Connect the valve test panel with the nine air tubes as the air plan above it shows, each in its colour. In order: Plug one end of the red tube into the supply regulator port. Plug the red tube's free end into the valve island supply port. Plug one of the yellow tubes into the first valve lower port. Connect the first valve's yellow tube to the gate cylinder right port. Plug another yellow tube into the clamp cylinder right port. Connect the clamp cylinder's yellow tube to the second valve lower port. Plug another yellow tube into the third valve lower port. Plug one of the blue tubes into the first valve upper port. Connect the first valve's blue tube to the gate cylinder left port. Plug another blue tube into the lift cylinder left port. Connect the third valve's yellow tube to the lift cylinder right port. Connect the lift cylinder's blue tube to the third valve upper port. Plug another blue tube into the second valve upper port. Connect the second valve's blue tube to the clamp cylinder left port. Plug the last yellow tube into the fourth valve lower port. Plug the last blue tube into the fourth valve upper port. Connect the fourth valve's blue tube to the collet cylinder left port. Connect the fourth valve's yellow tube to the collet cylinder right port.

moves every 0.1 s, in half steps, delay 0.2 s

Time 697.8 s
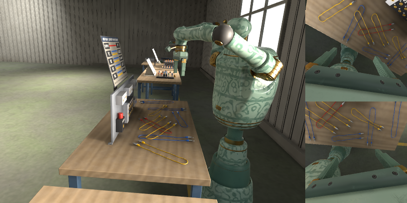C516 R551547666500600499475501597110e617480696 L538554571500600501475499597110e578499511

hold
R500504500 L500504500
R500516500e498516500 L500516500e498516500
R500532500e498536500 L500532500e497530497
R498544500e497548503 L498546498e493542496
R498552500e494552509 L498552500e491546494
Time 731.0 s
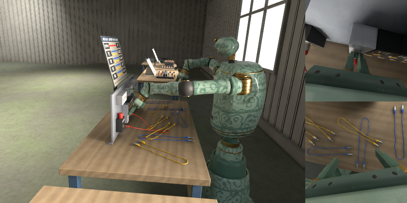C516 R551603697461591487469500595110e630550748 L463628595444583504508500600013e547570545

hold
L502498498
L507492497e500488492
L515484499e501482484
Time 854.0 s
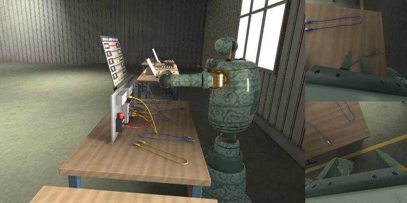C516 R608603749460591509521500598110e702550754 L536619704516582554596500471025e522570602

L542522505500538500500
L542522505500536500500
L542524505500536498500
L542524505500536498500
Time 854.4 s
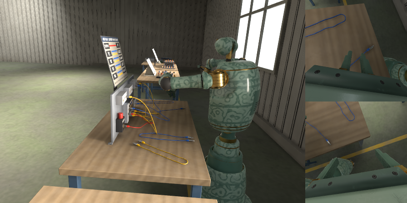C516 R608603749460591509521500598110e702550754 L545624706531582548584500445025e524576607

L542522505502536500500
L540522505502536500500
L542524503500538500500
L542524503500538500500
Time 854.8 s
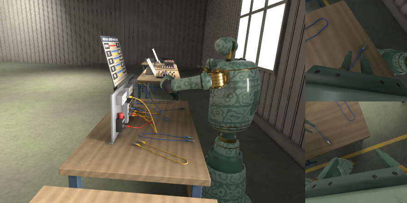C516 R608603749460591509521500598110e702550754 L554629707544582538565500424025e527581613

L540524505500536500500
L536522504500534500500
L534518501500530500500
L526514502500524500500
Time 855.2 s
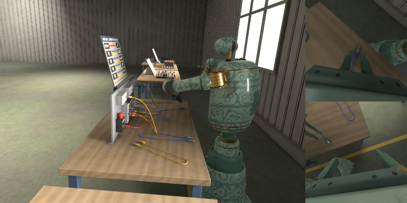C516 R608603749460591509521500598110e702550754 L562635708552582525544500410025e532585622

L516510501500516500500
L508504500
hold
hold
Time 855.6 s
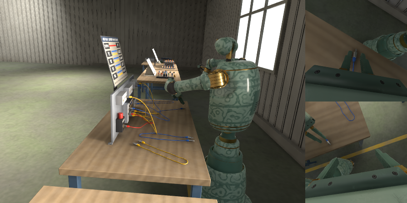C516 R608603750460591509521500598110e702550754 L568638709556581515526500403025e537587628

hold
L500508500
L502520498
L504532499e504512501
L504538499500498500500
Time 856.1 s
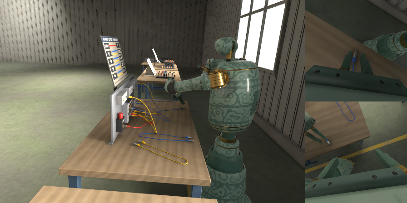C516 R608603749460591509521500598110e702550754 L568639708556581515526500403025e537588628

L502536498
L500530498
L500522498
L500514500
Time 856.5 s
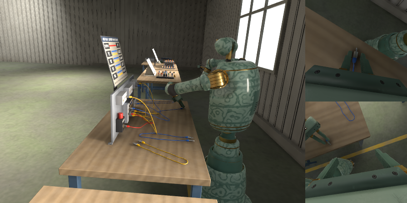C516 R608603750460591509521500598110e702550754 L569647708556581515527500404025e538591628

L500506500
L500502500500500500503
hold
hold
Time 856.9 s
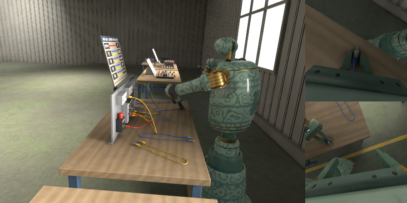C516 R608603749460591509521500598110e702550754 L569650708556581515527500404025e539593628

hold
hold
L500502500500500500473
hold
hold
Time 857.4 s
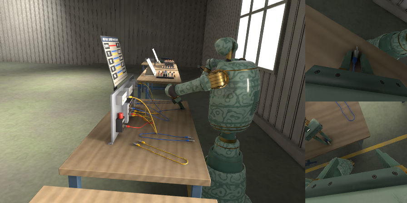C516 R608603749460591509521500598110e702550754 L569650708556581515527500404027e540593628

hold
L502498498
L502490498
L498474498500498500500
L497458495500494500500
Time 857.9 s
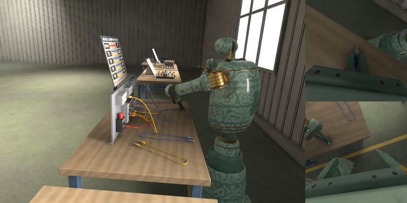C516 R608603749460591509521500598110e702550754 L569650708556581515527500404013e539593628

L493450492500486500500
L486448491500476500500
L482448488500470500500
L483450486498466498500
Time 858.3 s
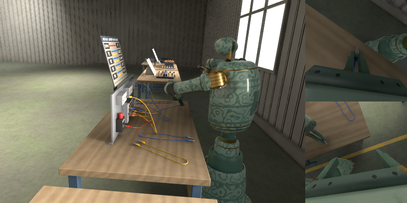C516 R608603750460591508521500598110e702550754 L567641707554582520535500406013e536590625

L479454483498464498500e469466452
L472464480500464500500
L467476474500464500500
L462486469500464500500
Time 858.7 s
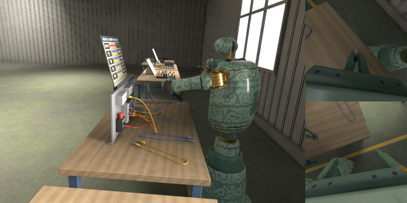C516 R608603750460591508521500598110e702550754 L563630704547582534558500419013e528583615

L458490466500464500500
L457490464500464500500
L457492462500464500500
L457494462500464500500
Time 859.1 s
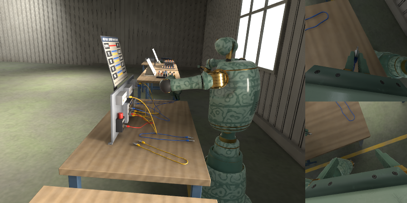C516 R608603749460591508521500598110e702550754 L554627697536581546579500439013e523579602

L457494464500464500500
L457492464500464500500
L457492462500464500500
L457492462500464500500
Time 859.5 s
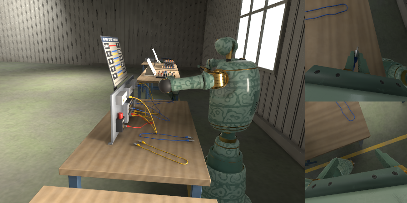C516 R608603749460591508521500598110e702550754 L544626689522581554593500463013e521576589

L457492462498464500500
L457494462498464500500
L455494462500464500500
L455492462500464502500
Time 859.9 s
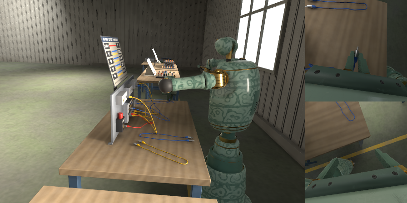C516 R608603749460591509521500598110e702550754 L534624681506581558600500490013e521574578

L456492460500462502500
L456494460500462500500
L456494460500464500500
L456492460500464500500
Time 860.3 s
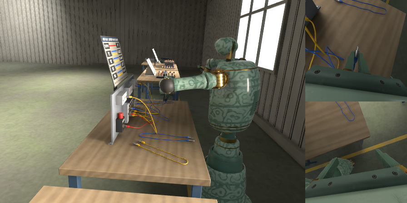C516 R608603749460591509521500598110e702550754 L524622672489581557598500519013e522572570

L456492460500464500500e506484475
L458492460498464500500e505486479
L456492458498462500500e506494483
L456494458500462502500e506494481
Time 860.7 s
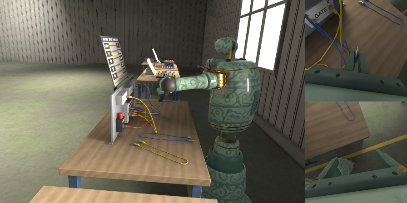C516 R608603749460591509521500598110e702550754 L514621663474581552589500545013e524570563

L456492458500464502500
L458492456500464500500
L458494456500462500500
L458494458498462502500
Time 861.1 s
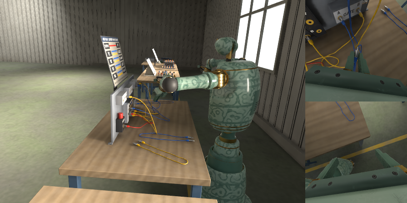C516 R608603749460591509521500598110e702550754 L504619653460581542573500569013e525569558

L456492456498464502500
L458492456500464500500
L458492456500462500500
L458492456500462500500
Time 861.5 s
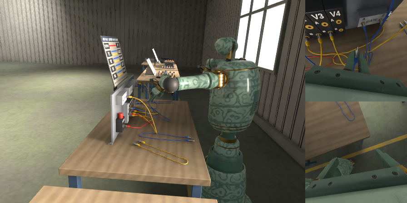C516 R608603749460591509521500598110e702550754 L495618644450581529551500586013e526568556

L458496458500464500500
L459502464500464502500
L460508475498468502500
L460516485498474500500
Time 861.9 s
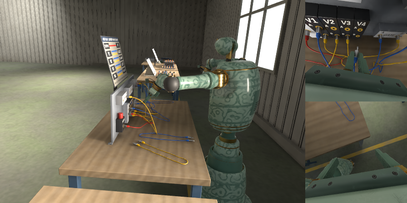C516 R608603749460591509521500598110e702550754 L486617634444581514524500597013e526567555

L467518493500482500500
L476514499
L485508501500498502500e496496507
hold
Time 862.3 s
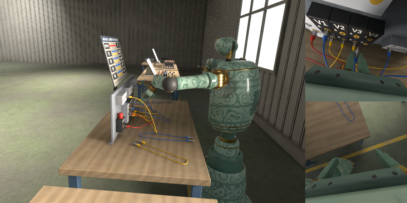C516 R608603749460591509521500598110e702550754 L478620632442582504507500600013e525568559

hold
hold
hold
L491500494500498498500
L482502490
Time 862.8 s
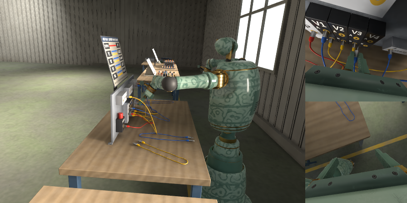C516 R608603749460591509521500598110e702550754 L476621632442581503507501600013e524567560

L477502491502498498500
L475502493
L477500495
L478500499
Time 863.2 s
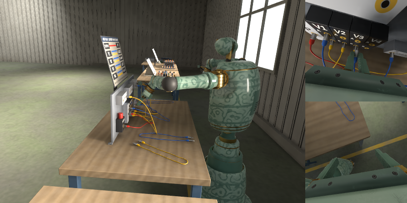C516 R608603749460591509521500598110e702550754 L473622630443582503505500600013e525568560

L481500502
L482498500
L480498500
L478498499
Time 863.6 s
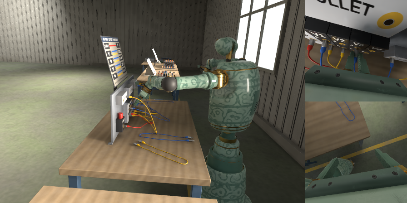C516 R608603749460591509521500598110e702550754 L468622630443582503505500600013e524568561

L478500499
hold
L494500499
L503500497
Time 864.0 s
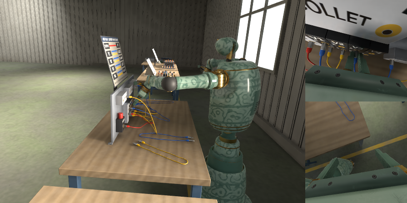C516 R609603749460591509521500598110e702550754 L466622630444583504505499600013e524568562

L505498497
hold
hold
L504498499498498500512
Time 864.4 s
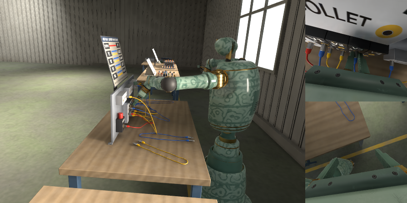C516 R608603750460591509521500598110e702550754 L466622630443582504505499600013e524568561

hold
L502498498500500500500
hold
L504496499
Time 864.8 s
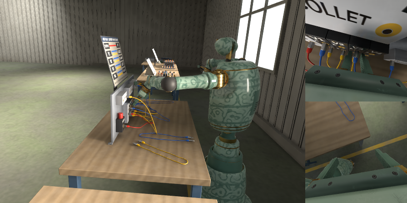C516 R608603749460591509521500598110e702550754 L466622630443582503505500600025e524568562

L511490498
L521480498
L531468499
L540462494500504498500
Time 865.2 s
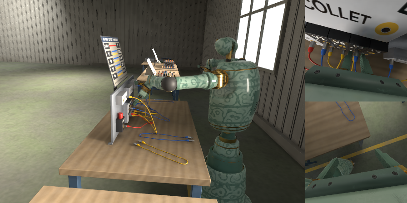C516 R608603749460591509521500598110e702550754 L468620630443582503505500600025e524568561

L545464489499512496500
L550470486499520496500
L555478481499528494500
L558482478497534493500
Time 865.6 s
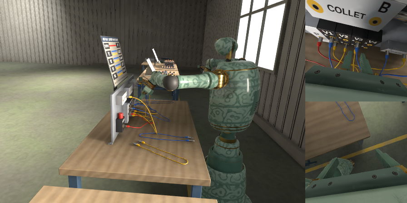C516 R608603749460591509521500598110e702550754 L477613629444583506511500599025e526565556

L558484478497536493500
L558484478498536491500
L558484476496536491500
L560484476495536493500
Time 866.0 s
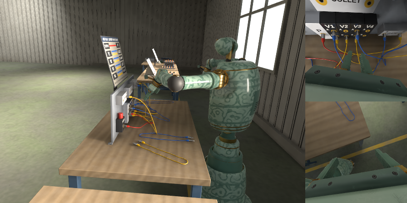C516 R608603749460591508521500598110e702550754 L489609624451585519536500593025e532564545

L560484476495536493500
L559486474495536493500
L559484474495536493500
L558484476493536492500
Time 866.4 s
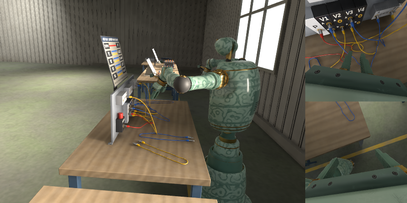C516 R608603749460591508521500598110e702550754 L502605619462588528560501580025e539563534

L556486477493534494500
L545488481495528495500
L532492486497518495500
L518496492498510498500
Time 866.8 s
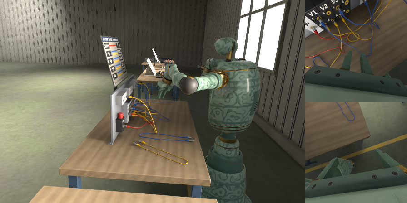C516 R608603749460591509521500598110e702550754 L513602614472590532576501564025e547562527

hold
hold
hold
hold
hold
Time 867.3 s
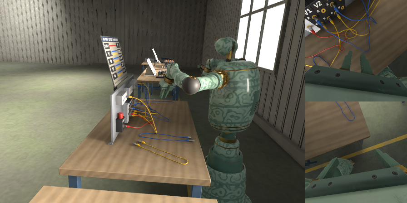C516 R608603749460591509521500598110e702550754 L518601612476591533582500557025e549562525

hold
L500500500
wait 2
B500500501
B500502507
B500504514
B501506522
B501508529
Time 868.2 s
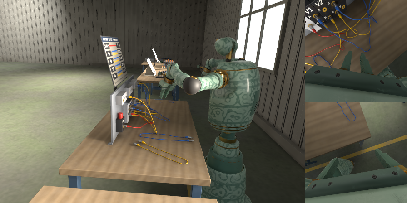C516 R606603749460591508519500598110e700550755 L518601610476591533581501559025e550562524

B501510536
L502500498500502500500 B501512544
L500500498 B501514550
B501516556
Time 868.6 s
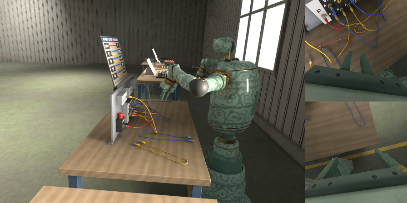C516 R594603743460591505511500599110e687550756 L517601597473591531576500565025e557562513

B501517561
B501518566
B501520571
B501521574
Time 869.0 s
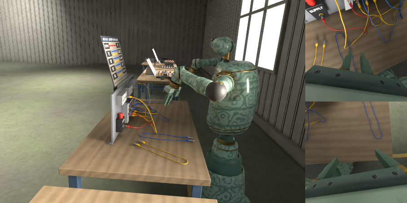C516 R568603724460591497492500600110e661550756 L521602567468591525563500578025e574562494

B501521577
B501522579
B501523581
B501523581
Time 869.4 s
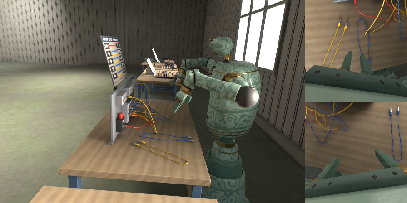C516 R543603696461591488469500595110e626550749 L533602532463591517543500590025e600562474

B501523582
B501523582
B501522581
B500522579
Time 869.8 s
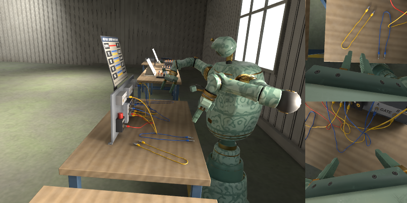C516 R524603660466591478446500584110e591550732 L555602498460591508519500598025e634562459

B501521576
B501520572
B501519568
B501518563
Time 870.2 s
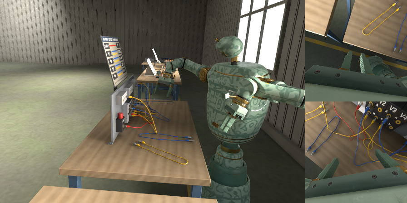C516 R514603622472591471428500569110e562550707 L583602473459591498495500600025e670562454

B501517558
B501515553
B501513547
B501511540
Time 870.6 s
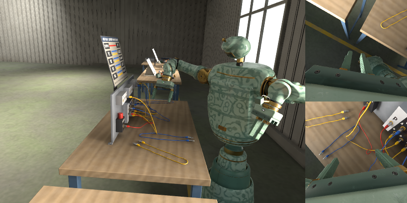C516 R514603591478591466416500554110e544550683 L609602457460591490477500597025e699562455

B501509533
B500507526
B500505519
B500503511
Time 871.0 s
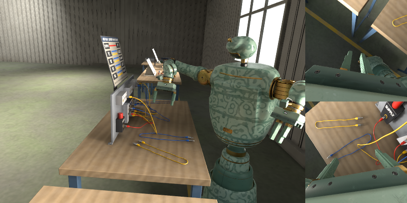C516 R516603572482591464410500544110e534550665 L627602451462591486465500594025e718562459

hold
hold
R504504499500494500483
R511508496498488502467
